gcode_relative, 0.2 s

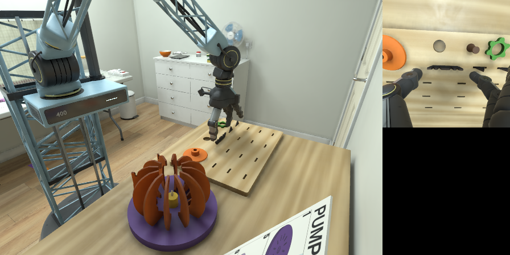R 598 370 74, -1 3 -100, -15 99 3, 104, tips 0 -65 176, 30 125 157, 0 62 178, -30 125 157. Camera 1031 -283 475, -60 66 -46, 74 67 -1

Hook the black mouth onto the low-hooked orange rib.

G91 G1 X0.5 Y-1.3 Z-17.0 A0.3 B-0.3 C0.0 S104.1
